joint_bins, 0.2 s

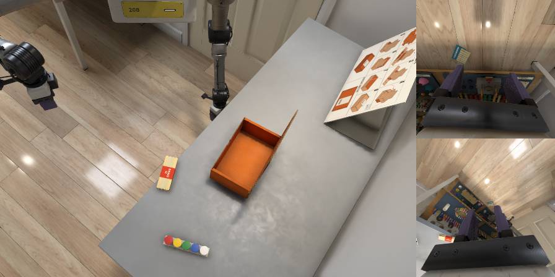R joints 86 65 -78 121 93 -97 -52, 434 -311 1014, 2 1 -100, -95 -31 -2, 34. L joints -23 4 1 54 1 -26 40, 70 296 320, 8 7 -99, -64 77 0, 80. Torso joints 285. Base. Camera 1040 91 1893, -46 8 -88, 5 100 6

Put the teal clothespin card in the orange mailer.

128 128 128 128 128 128 128 93 128 128 128 128 128 128 128 217 128 136 137 105
